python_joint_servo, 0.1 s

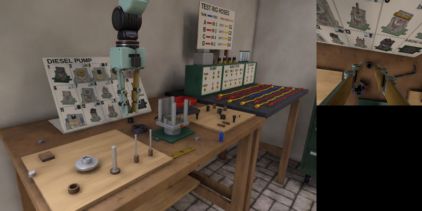R joints 2 39 101 0 41 -3, 809 -21 57, -1 0 -100, 3 -100 0, 39. Torso joints 50. Camera 141 435 283, 71 -65 -26, -68 -74 1
arm.servo_j([0.027, 0.681, 1.759, -0.002, 0.710, -0.051])
arm.gripper.move(0.039)
torso.move(0.050)

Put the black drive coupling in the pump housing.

arm.servo_j([0.027, 0.678, 1.766, 0.000, 0.699, -0.053])
